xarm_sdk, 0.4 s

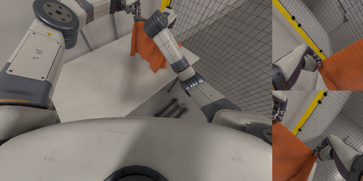R 685 -162 1213, 50 -29 -81, 70 -41 58, 0, tips 14 41 124, 22 50 126, 5 51 126, -13 47 122, -28 49 109. L 842 -15 1213, 42 -40 -81, -58 57 -58, 0, tips 15 -38 124, 21 -50 126, 8 -50 126, -13 -47 121, -28 -49 110. Base. Head 0 63. Camera 113 0 1515, 45 0 -89, 0 -100 0
right.set_servo_cartesian([685.3, -161.6, 1213.4, 144.6, 0.1, 59.7])
right.set_gripper_position(0)
right.move_thumb(14.0, 40.7, 124.4)
right.move_index(22.4, 50.0, 125.6)
right.move_middle(5.4, 51.1, 125.9)
right.move_ring(-13.0, 46.9, 121.9)
right.move_little(-27.6, 49.0, 109.1)
left.set_servo_cartesian([842.5, -14.6, 1213.0, -144.5, 0.1, -134.2])
left.set_gripper_position(0)
left.move_thumb(15.2, -38.3, 123.8)
left.move_index(21.5, -50.1, 125.6)
left.move_middle(8.3, -50.1, 126.2)
left.move_ring(-12.5, -46.7, 121.5)
left.move_little(-27.9, -49.2, 109.5)
base.move(0.0, 0.0, 0.0)
head.move(0.1, 63.1)

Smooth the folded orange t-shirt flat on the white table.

right.set_servo_cartesian([685.0, -161.6, 1213.7, 144.5, 0.1, 59.7])
right.move_thumb(19.2, 76.0, 105.5)
right.move_index(18.1, 28.2, 114.7)
right.move_middle(4.9, 40.0, 120.2)
right.move_little(-27.5, 49.6, 109.0)
left.set_servo_cartesian([842.2, -14.6, 1213.4, -144.4, 0.1, -134.2])
left.move_thumb(19.1, -71.2, 107.4)
left.move_index(18.6, -28.9, 114.9)
left.move_middle(5.3, -38.8, 119.5)
left.move_ring(-12.5, -46.6, 121.5)
base.move(-0.1, 0.2, 0.0)
head.move(0.0, 62.9)
